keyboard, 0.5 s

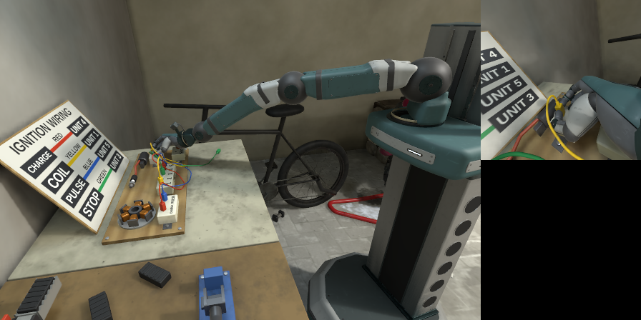R -368 458 940, -78 51 -36, -42 -1 91, 4, tips 18 33 106, 19 59 107, 6 45 68. Base. Camera 1327, -2 47 88, 100 5 0

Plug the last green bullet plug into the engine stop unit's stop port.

> d21 r28 w10 i1 l1 z8 thumb 0 -3 0 index 0 2 0 middle 0 -1 3
